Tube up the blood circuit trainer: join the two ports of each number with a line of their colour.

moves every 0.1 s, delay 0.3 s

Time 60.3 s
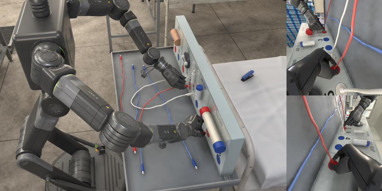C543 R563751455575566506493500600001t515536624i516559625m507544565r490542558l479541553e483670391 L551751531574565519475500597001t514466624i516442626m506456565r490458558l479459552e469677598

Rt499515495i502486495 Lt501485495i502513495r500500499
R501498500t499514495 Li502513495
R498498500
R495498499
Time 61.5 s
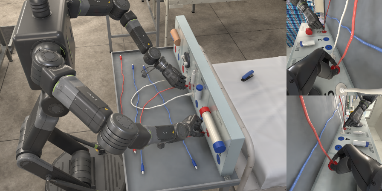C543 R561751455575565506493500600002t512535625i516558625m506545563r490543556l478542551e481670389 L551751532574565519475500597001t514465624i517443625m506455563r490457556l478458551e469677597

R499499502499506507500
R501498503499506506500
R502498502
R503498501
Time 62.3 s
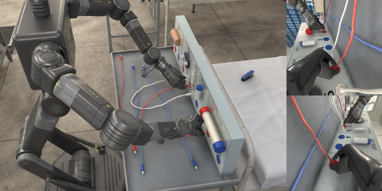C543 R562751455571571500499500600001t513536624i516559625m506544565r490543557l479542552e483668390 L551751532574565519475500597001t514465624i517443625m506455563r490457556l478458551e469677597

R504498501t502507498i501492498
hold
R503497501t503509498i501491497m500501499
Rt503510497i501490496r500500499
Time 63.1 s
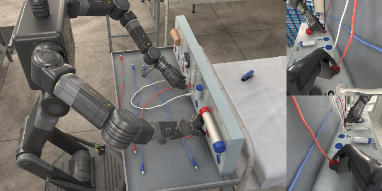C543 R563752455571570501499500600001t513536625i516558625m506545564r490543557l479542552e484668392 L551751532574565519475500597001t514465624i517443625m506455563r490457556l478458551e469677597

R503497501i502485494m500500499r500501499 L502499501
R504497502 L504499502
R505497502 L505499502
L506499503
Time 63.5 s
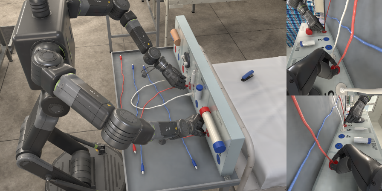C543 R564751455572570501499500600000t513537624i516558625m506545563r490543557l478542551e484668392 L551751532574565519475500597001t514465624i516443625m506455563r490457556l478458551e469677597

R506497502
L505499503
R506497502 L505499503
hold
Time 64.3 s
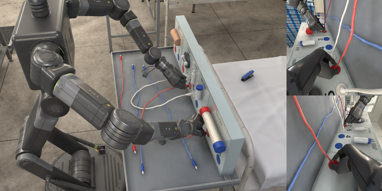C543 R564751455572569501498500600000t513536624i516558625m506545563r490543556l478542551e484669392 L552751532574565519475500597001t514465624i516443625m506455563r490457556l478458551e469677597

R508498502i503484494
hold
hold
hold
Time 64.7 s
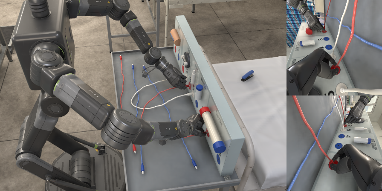C543 R564751455572569501498500600000t513536624i516558625m506545563r490543556l478542551e484669392 L552751531574565519475500597001t514465624i516443625m506455563r490457556l478458551e469677597

Rt503519493
R508498502i502483493
hold
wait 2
R509498503
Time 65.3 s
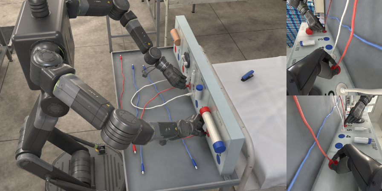C543 R564752455573568501498501600000t514537624i517558625m506545563r490543556l478542551e485669392 L552751532574565519475500597001t514465624i516443625m506455563r490457556l478458551e469677597

R510498503t504520492i503482492
hold
hold
hold
R510498502
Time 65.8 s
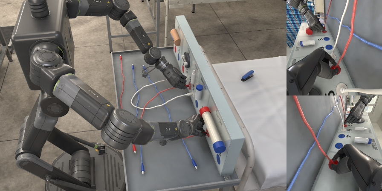C543 R564752455573568501498500600000t513537624i516557625m506545563r490543556l478542551e485669393 L552751532574565519475500597001t514465624i516443625m506455563r490457556l478458551e469677597

R511499503
hold
hold
R506500502t502516495i502487495 L504502502t501488496i502511496
R502502501t501505499i501495499 L503503502t500496499i500504499
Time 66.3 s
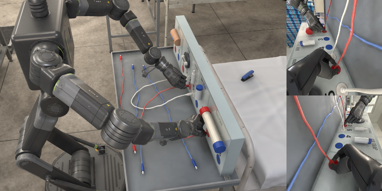C543 R565752455573568501498500600000t514536624i516557624m506545563r490543556l478542551e485670393 L552751532574565519475500597001t514465624i516443625m506455563r490457556l478458551e469677597

R497502501t500499500i500501500 L502503502t500501500i500499500
R494502500t501499500i500501500 L501501502t500501500i499499500
R494502500t501498500i500502500 Lt500502500i500498500
R495501500500500501500t501498500 Lt500502500i500498500
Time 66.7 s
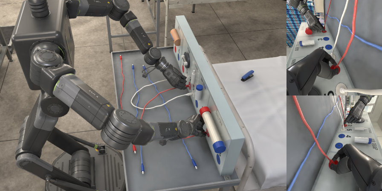C543 R564752455573569501498500600001t513535624i516558625m506545563r490543556l478542551e484670392 L552751532574565519475500597002t514466624i517443626m506455563r490457556l478458551e469677597

R494498500501498497500t501497500i500504500 L495499501499502498500t500505500i499495500m500500502r500501501l500501501
R492498500502495494500 L491498500499504496500t501504500i499495499m500499504r500502504l500500503
R490500498503493491500t500497500i499502500m500500501r500499501l500500501 L489499500499506494500m500500505r500501503l501502505
R490500498504493489500t501498500i499501500m500499505r500498503l500500503 L490499500498507493500m500502508r500501507l500501503
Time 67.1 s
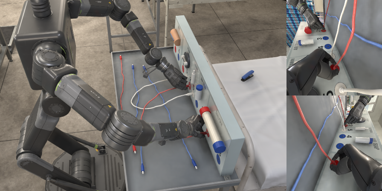C543 R563753455572570501499500600005t513533625i516560625m506545563r490543556l478542551e484670391 L553752532574564519475500597006t514468624i516439626m506455563r490457556l478458551e469678597

R491501497504494490500m500499504r500496505l500499503 L491501500498506494500m500503505r500501505l501503504
R494499499503495492500i500501500m500499507r500498506l501498505 L493501500499505495500m500500503r500501505
R497499499502497496500 L496500500m500500502r500500502l501501503
Rl500500502 Lm500500502r500500502
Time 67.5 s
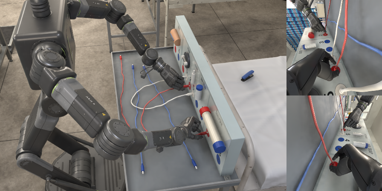C543 R560753454579560510490496599010t514529625i515563625m506544565r490542558l478541553e478675387 L549752531580559511483504598011t515471624i515435625m506456570r490459562l478460555e463684600

Rm500500502r500500502l500500502 Lm500500502
Rm500500502r500500502 Lm500500502l500499501
Rm500500502r500500502
Rt500506500i500497501m500500503r500500502l501499502 Lt500495500i500503500
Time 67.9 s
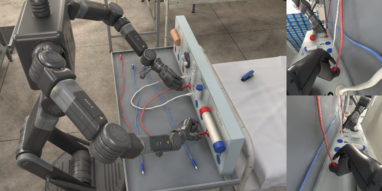C543 R559753454581556515486494599010t514529625i515564625m507543571r490540563l478540557e475678386 L548752531582556509486505599010t515471624i515434625m506457573r490460566l479462559e459688602

R498498501 L498499500
Ri500495500
Rt501505500i501493500 L499500501t500496500i500503500
R500499500t501505500i501493500 L500500501t500496500
Rt500505500i501494500 Lt500496500i500503500
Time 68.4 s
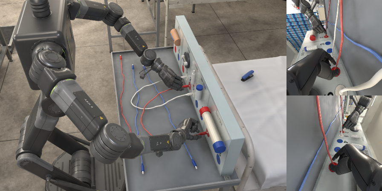C543 R559753454581556515486494599004t515534625i515562626m507543574r490540566l479539559e475678386 L548752531582556509486505599005t515467624i516437625m506457574r490460566l478461560e459688602

Rt500501499i500495499 Lt500496500i500503500
Rt500507498i501491497m500500499r500500499l500500499 Lt500496500i500503501
Rt501514496i502485495m500500497r500500497l500500498 Lt499501500i500503501
Rt501518494i503482493l501500497 Lt500502500i501505500
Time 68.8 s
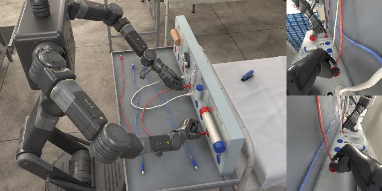C543 R559753454581556515486494599000t515537625i516557627m507543574r490540566l479539560e475678386 L548752531582556509486505599000t515464624i516440625m506457574r490460566l478461560e459688602

R501497501m500500497r500500497 L502498501i501507500
R506495501m500500497r500500497l501501497 L506496502t500499500
R507494502m500500497r500500497 L507496502t500493498i501506498m500500499r500500499
Rm500500497r500500497l500500498 Lt501488497i502510496m500500497r500500497l501500497
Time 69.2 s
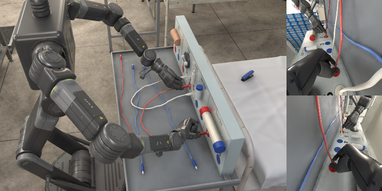C543 R559753454581556515486494599000t515538625i516555626m507543571r490540563l479539557e475678386 L548752531582556509486505599000t515464625i516443626m506457574r490460566l478461560e459688602

R506497501m500500497r500500497l500500498 L505498503t501485496i502511495
R509498501 L508498504t501484495i502514495m500500497r500500497
R512497501m500500497r500501497l500501498 L511497504t501483494i502516494m500500497r500500497l501500498
R513497502e508496507 L514497505m500500497l501500498
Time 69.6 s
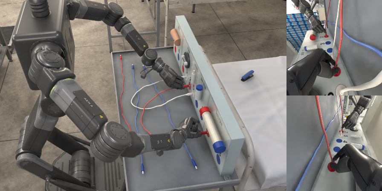C543 R559752455581556515486494599000t515538625i516555626m507543568r490540560l479539554e476677387 L549752531582556508487505599000t516463625i517445626m506457573r490460564l479461558e460688601

R514497502e509496508 L516497506500499499500m500500497r500500497l500500498
R516497502m500501498r500501499l500501499e509497508 L518497507m500500497r500500497l500500498
R517497502e509498508 L518498507
Lm500500497r500499497l500499498
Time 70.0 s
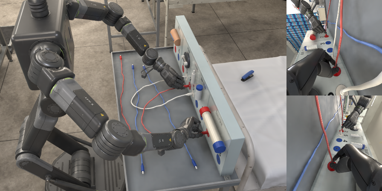C543 R561751455581557515486494599000t517538625i516555626m507543565r490541557l479540552e478677388 L550751531582557507488505599000t518462625i517445626m506457569r490460561l479461555e461687600

Rm500501499r499501499l500501499
hold
Lm500499498r500499499l500499499
R513498501i503484494r500501500 Li502515494
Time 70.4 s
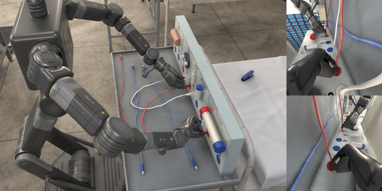C543 R562751455581557515486494599000t518538625i516554626m507544563r490541557l478541551e480675389 L551751531582557507488505599000t518463625i517445626m506457566r490460558l479460553e462688599

R508499500t499511496i502490496m500500502r500500501l500499501 L510498506t498490496i501509496m500500501r500500501l500500501
R503499500t498500499i500502499m500499506r500499504l501498505 L505498505t497500499i499498499m500501505r499499504l501501504
R500499500t497492499i498509499m500499508r500498508l501497506 L502498505t496508500i498491500m500501508r500501505l501502507
R498498499t497491500i498510500m500499505r500499505l501498507 L500497504t497509500i498490500m500500504
R495495499t497491500i498511500 L497495503t497509500i498491500m500500502r500502504l500501504
R489493500t499496500i499505500m499500502r500500502 L491493500t499504500i498495499m500500502
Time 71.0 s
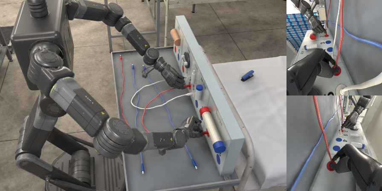C543 R562751455581557515486494599000t518537625i517555626m507545565r490542557l478541552e479676389 L551751532582557508487505599000t518463624i517444626m506456566r490459558l478459553e461688600

R485487499t500499500i500501500 L485488499t500501500i500499500m500501503r500500502
R481484498500501499500t500501500m500500502r500500502l500500501 L481484499500499499500t500499500i500501500m500500502r500500502e498485512
R483484496500504499500m500500502r500500502 L479483502500496499500m500500502r500499501
R486486495500507500500t500501500i500499500m500500502 L480485508500492500500r500499501
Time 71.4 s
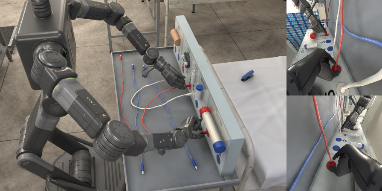C543 R561750455581556515486494599013t515528624i515566625m507544570r490541563l479539559e477675386 L551750532582556509486505599011t515472624i515434625m506457571r490461564l479461559e460686602

R490489494500510501500 L481489513499488501500
R493491493500511500500m500500501 L482491516499485501500
R495492491500513500500m500500501 L482492519500483500500
R496491490500515500500 L481491520500481500500
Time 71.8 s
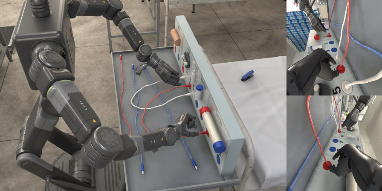C543 R554744453582556510491494599011t515529624i515566625m506544573r490540565l478539560e469676380 L543744533582556513481505598010t515471624i515435625m507457573r490460565l479461559e459681607

R496490488500517500500 L481491522500480500500
R497490488501517499500 L480491522500480500500e493503504
R498491488500517499500 L482491521500480500500e495503502
R498493489500517500500 L483493520500480500500e496505500
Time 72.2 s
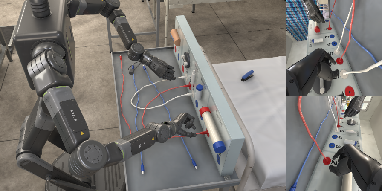C543 R552742449582557496508495600011t515529624i515565625m506544574r490540566l478539560e457689378 L536741541577556531460505591010t515471624i515435625m507457574r490460566l479461559e455681611

R497495490500517500500 L484496520500480500500e497508498
R497498491500517500500 L485499519500480500500
R497500492500517500500 L486501517500479500500
R497501492500517500500 L487501516500479500500
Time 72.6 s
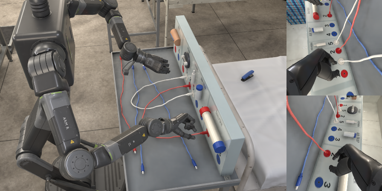C543 R551739443579557478531494595011t515529624i515565625m506544574r490540566l478539560e446701383 L528738550565557550436506577010t515471624i515435625m507457574r490460566l479461559e452682612

R497502493500517500500e488526529 L487502516500480500500
R498502493500516500500e490524530 L488502516500480500500
R498502493500516500500e493521529 L488502517500480500500
R498502492500516500500 L488502517500480500500
